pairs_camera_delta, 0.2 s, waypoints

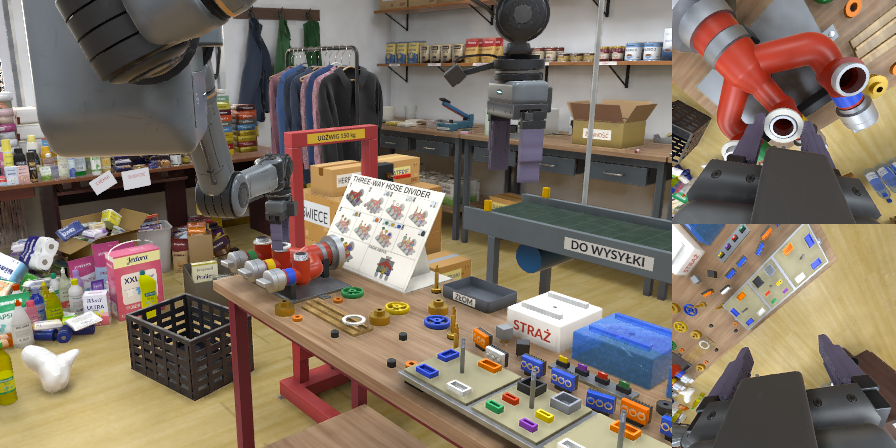R 255 -81 896, 2 97 25, 13 25 -96, 94. L -150 50 1699, 2 97 25, -23 25 -94, 52. Base. Camera 606, -2 -97 -25

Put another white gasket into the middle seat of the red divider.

R: position x=+0 y=+0 z=+0 | L: position x=+0 y=+9 z=+2 rotation rx=+0.1 ry=+0.0 rz=+0.0 grip=-10 | base forward=+0 left=+0 turn_left=+0.0
